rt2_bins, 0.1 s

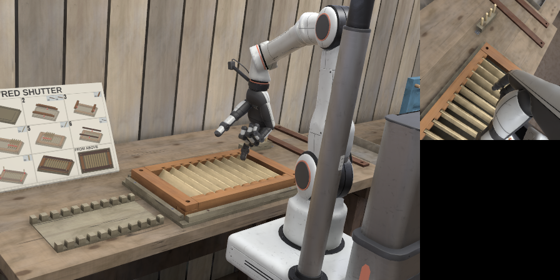R 488 -95 148, 2 62 -78, 2 -78 -62, 97, tips 22 -14 176, 22 148 176, 9 60 109, -14 57 94, -30 55 84. Base. Camera -679 1062 725, 70 -63 -33, -64 -76 11

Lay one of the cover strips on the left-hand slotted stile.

0 128 128 128 128 128 128 71 128 128 128 128 128 128 128 128 128 128 128 128 128 128 128 128 128 128
